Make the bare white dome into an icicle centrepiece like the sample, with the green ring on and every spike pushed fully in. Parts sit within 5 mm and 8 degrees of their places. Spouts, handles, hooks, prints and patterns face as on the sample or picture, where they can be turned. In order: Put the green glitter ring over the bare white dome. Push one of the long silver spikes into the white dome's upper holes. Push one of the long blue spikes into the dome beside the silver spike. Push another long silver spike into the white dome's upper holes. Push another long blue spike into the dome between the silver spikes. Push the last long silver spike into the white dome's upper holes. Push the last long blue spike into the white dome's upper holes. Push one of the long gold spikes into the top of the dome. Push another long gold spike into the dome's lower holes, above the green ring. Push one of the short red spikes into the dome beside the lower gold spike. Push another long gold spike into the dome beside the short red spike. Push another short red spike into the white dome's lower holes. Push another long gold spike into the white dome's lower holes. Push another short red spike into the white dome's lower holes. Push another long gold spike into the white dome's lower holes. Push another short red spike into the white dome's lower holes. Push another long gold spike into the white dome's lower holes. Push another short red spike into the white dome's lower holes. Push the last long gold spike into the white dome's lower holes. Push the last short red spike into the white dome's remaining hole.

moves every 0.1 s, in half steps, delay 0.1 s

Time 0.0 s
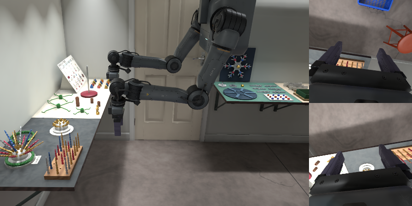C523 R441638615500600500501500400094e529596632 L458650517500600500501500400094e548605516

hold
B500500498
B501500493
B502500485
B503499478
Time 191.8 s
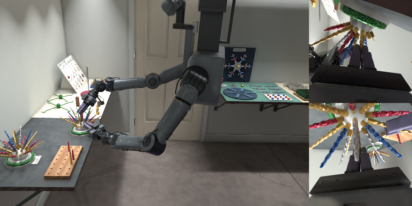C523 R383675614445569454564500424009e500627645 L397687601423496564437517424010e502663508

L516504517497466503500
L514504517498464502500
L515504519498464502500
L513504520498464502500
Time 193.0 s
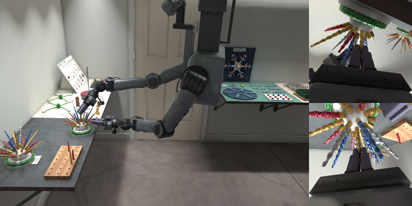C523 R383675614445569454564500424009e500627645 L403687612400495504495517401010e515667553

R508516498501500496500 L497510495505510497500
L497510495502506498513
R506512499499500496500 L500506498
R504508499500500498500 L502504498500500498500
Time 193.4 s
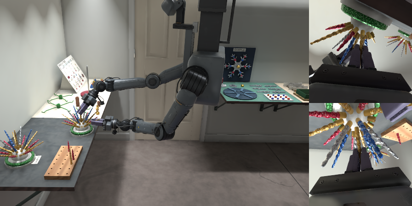C523 R383675614445569454564500423009e500627645 L403687611401495509490519402010e515668549

R503506497
hold
hold
L502500500
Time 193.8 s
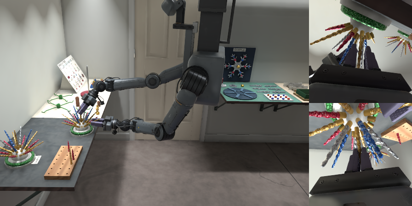C523 R383675614445570454564500423009e500627645 L403688611400496509491519402023e515668549

hold
hold
L518504498500500498500
L534510495498502492500e516514472
L545524482494506483500
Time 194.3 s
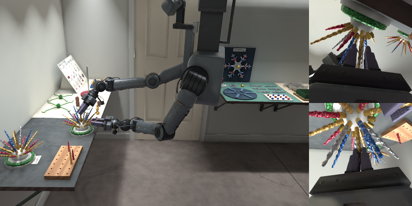C523 R383675614445570454564500423009e500627645 L405688611400497509491519402023e517670546

L547536463492508475500
L531540438492510471500
L508536416491510469500
L486526401492510471500
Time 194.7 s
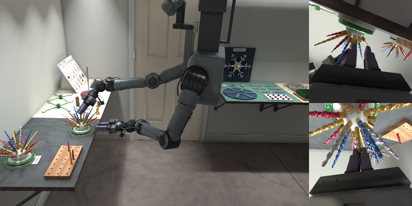C523 R383675614445569454564501423009e500627645 L413695601403517515488515402023e523674527

L477516398492508473500e491490395
L469506398490508475500
L464500402491508477500
L458492405491508477500
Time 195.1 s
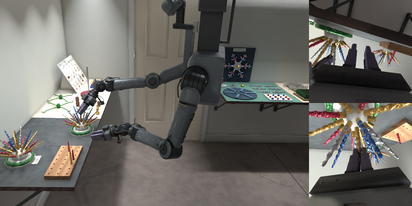C523 R383675614445570454564501423009e500627645 L407698579409537519484511402023e520671506

L455486408488508476500
L448480413488508472500
L445478420485508471500
L444478431485508471500
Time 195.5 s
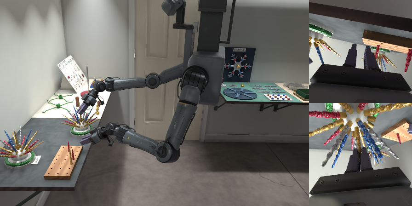C523 R383675614445570454564501423009e500627645 L395694559419555519480505402023e513665496

L445482447486510472500
L455498473491508479500
L468514495495504487500
R504504499 L480520504
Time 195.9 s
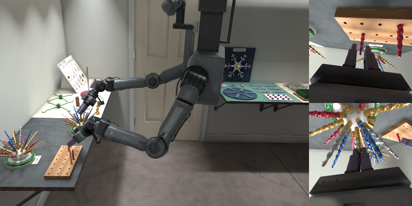C523 R382675614445570454564500423009e500627645 L384692550430569518475501403023e501661502

L487516505
L494510501
hold
hold
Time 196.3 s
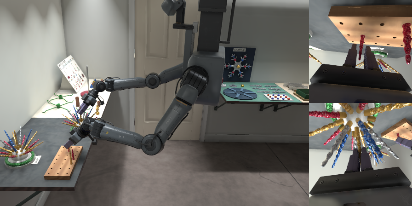C523 R383675614445570454564500423010e500627645 L381695551431571518475500403023e499660503

hold
hold
L500500500
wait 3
L502502500500500500477
hold
hold
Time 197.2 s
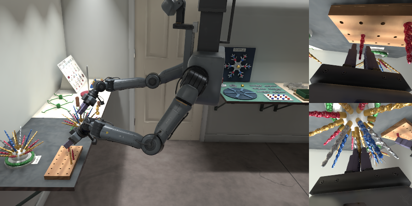C523 R383675614445570454564500423010e500627645 L381695551431570518475500403023e499660503

hold
hold
hold
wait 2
L502484500
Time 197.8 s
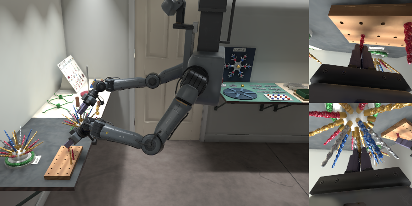C523 R383675614445570454564500423010e500627645 L381695551431570518475500403009e499660503

L502466502500500502500
L503456512508504510500
L507458529517508519500
L516472546520510526500e533516482
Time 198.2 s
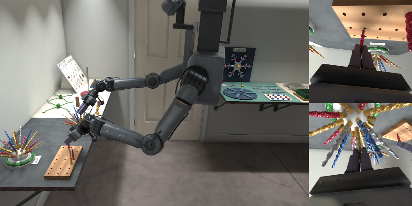C523 R383675614445570454564500423010e500627645 L381687553428566522473503404009e501661502

L524488560521510530500e542520487
L530500569523510530500
L533504577523510530500
L537504576523508532500
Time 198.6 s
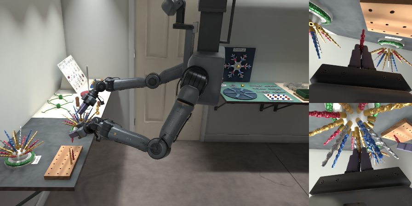C523 R383675614445570454564500423010e500627645 L386685567419545537464512407009e510666502

L540504577523508532500
L539504573521508530500
L538502571521508530500
L535498566522508532500
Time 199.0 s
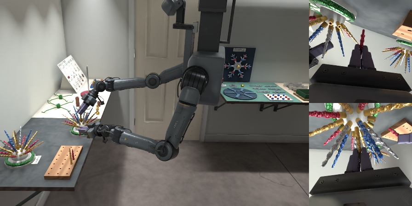C523 R383675614445569454564500423010e500627645 L395685583414518548455519413009e519671509

L534496560522508532500
L528490553521508530500
L520488543521506528500
L509492531515506521500
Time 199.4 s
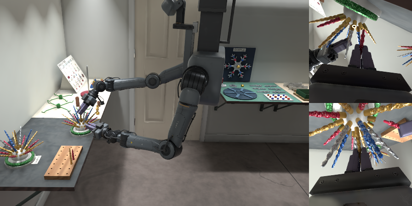C523 R383675614445569454564500423010e500627645 L401684596416490553446521419009e521673518

L502498516509504514500
L499502504
hold
L502500500
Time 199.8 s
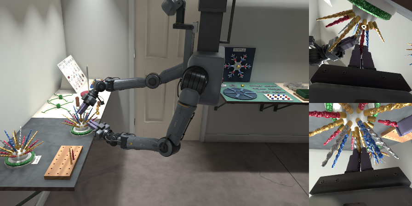C523 R383675614445570454564500423010e500627645 L402683599419479554442521421009e520673521

hold
hold
L498504502
L497506505
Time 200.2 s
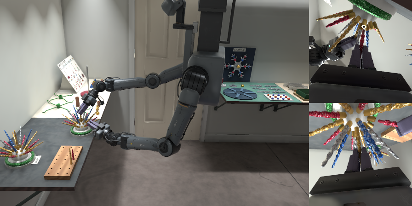C523 R383675614445570454564500423010e500627645 L402683599419479554442521421009e520673521

L495508507
L495510507
R504508499 L497508507
R506510499 L497508507
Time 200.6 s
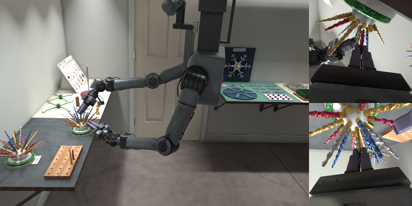C523 R383675614445570454564500423010e500627645 L400685601419479554442521421009e518673523

R506514501 L494512512
R508520500 L491516514500502498500
R510520498501500496500 L493516514499502496500
L496512511
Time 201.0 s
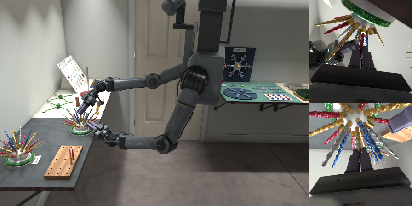C523 R383675614445569454564500423010e500628645 L398686602419478554442521421009e516672526

R512520497 L502510508
R512520497499498496500
hold
hold
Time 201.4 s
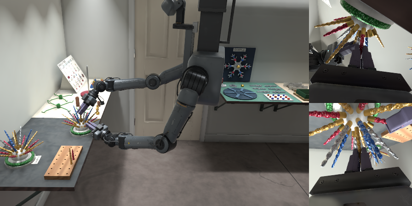C523 R383675614444569454564501424010e500628645 L398687603419478554442521421009e516672526

R508514498499500496500 L501504504500500498514
R504506499 L500500502
R504506499500500498500 L500500500
hold
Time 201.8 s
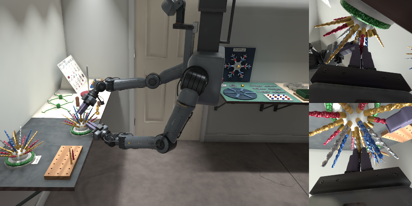C523 R383675614445569454564500424010e500627645 L398687603418479554442521421022e516672526

hold
hold
hold
hold
L513506493
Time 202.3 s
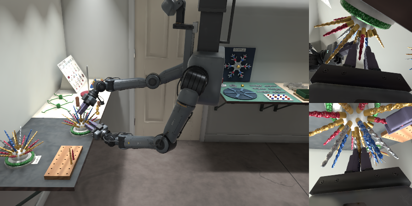C523 R383675614445569454564500424010e500628645 L398686603418479554442521421023e516672526

L527510482497500497500
L538514461493500489500
L542512441492498481500
L534504423488498476500
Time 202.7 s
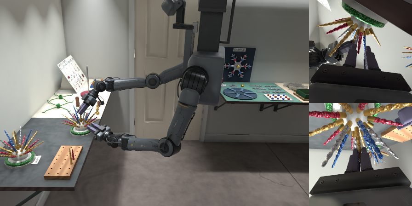C523 R383675614445569454564500424010e500628645 L405689595417488554445522420023e524674517

L519498412486500472500e530490405
L507494402485498469500e516480404
L502496399483496469500
L500500400483496471500
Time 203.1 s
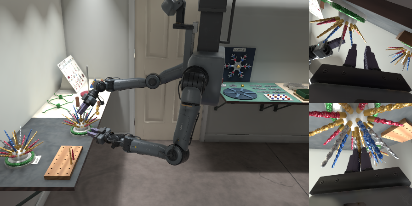C523 R383675614445569454564501424010e500628645 L407688574416513552451524416023e529670496

L500502398481496471500
L499502394482494473500
L501502393480494476500
L501502395478492476500
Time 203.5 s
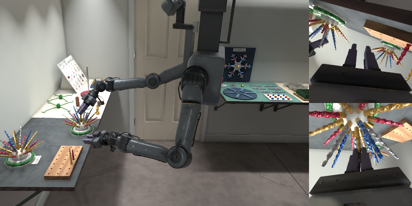C523 R383675614445569454564501424010e500628645 L406688551419537545460521411023e528662480

L497500394478492476500
L489500396476492477500
L483498403474490477500
L471504425475490479500
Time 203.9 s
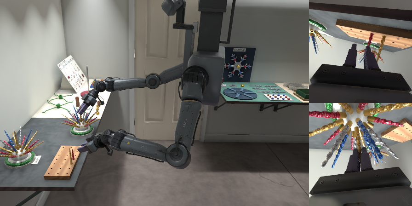C523 R383675614444569454564501423010e500628645 L404688529424557531469510406023e523652469

L461514445477490480500
L459524470484492483500
L463528492489496486500
L474528504
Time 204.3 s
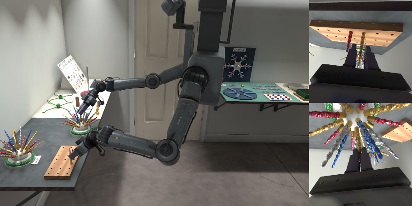C523 R383675614445569454564500424010e500628645 L395692521431570519474501403023e512650473

L483520506498498498500
L494512501
hold
hold
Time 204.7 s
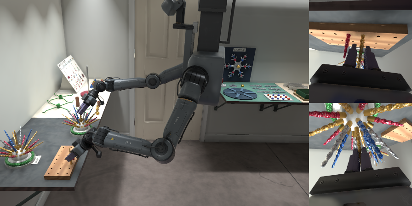C523 R383675614445569454564501424010e500628645 L392695522431570518475500403023e509651475

hold
L502500500500500500477
hold
hold
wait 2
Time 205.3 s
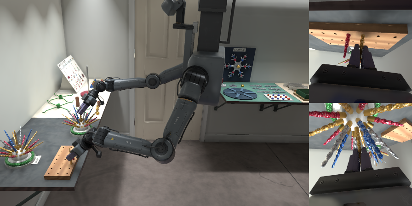C523 R383675614445569454564501424010e500628645 L392695522431570518475500403010e509651475

hold
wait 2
L502486500
L500470502
L492458510509502504500e491490496
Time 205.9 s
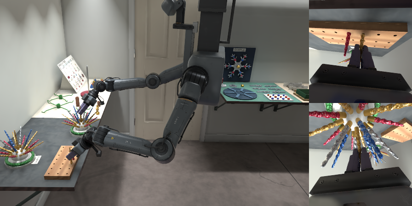C523 R383675614444569454564501424010e500628645 L392691522431570517475500403010e509650475

L483454526518504508500
L478460548525504513500
L476472569530504516500
L484484585531504518500
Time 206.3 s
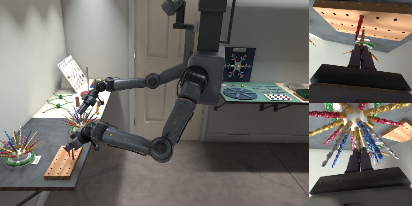C523 R383675614445569454564501424010e500627645 L387683532426560531472515405010e508652478

L493488596531506518500
L502494602530506516500
L507498603530506516500
L512502602530508516500
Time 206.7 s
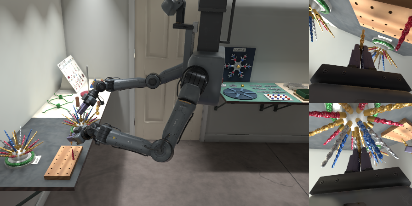C523 R383675614445569454564500424010e500627645 L387681554422542547465533412010e510660489

L516504601530508516500
L515504595530510516500
L516504591530510516500
L512504579532510515500
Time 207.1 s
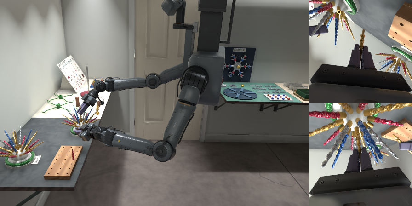C523 R383675614445569454564500424010e500627645 L390681575422520559455547424010e513667501

L510506572530510514500
L503506561528512514500
L499506549525510513500
L496508536518508508500
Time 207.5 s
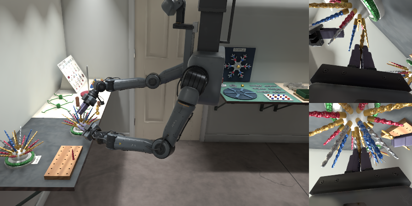C523 R383675614445569454564500424010e500627645 L391683588426501567445556438010e512669510

L497508523512504506500
L498504509505502503500
hold
hold
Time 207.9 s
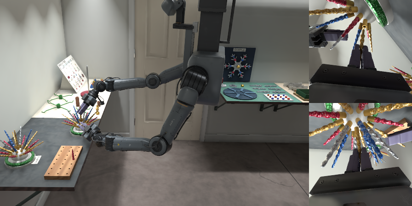C523 R383675614445569454564500424010e500627645 L390683592428493569441558444010e509668516

hold
R502504500 L500506502
L499510506
L500510510
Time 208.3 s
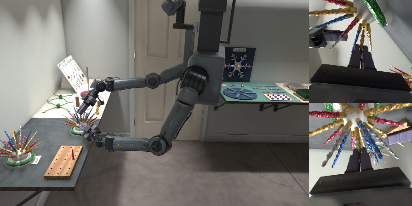C523 R383675614445569454564500424010e500627645 L390685593428493569441558444010e509668516

R504506499 L500508510
R504508499 L500508510
R506510501 L503508512500502498500
R508516500 L502514518
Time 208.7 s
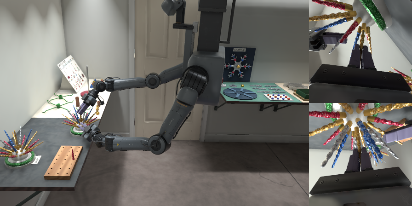C523 R383675614445569454564501424010e500628645 L390686595428493569441558444010e508668518

R508520500501500496500 L501520524
R510520498 L504520526
R512520497 L505518521497502497500
L508514517
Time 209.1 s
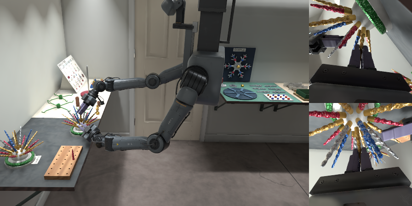C523 R383675614445570454564501423010e501628645 L389687597428492569441558444010e507668520

hold
R512520497
hold
L509512512497502497513
R508514498 L506508507
R504508499498500498500 L502504502500500498500
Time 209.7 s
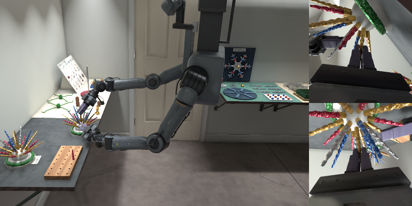C523 R383675614445570454564501423010e500628645 L389687597428493569441558444010e507668520

R504506499 L502502502
hold
hold
hold
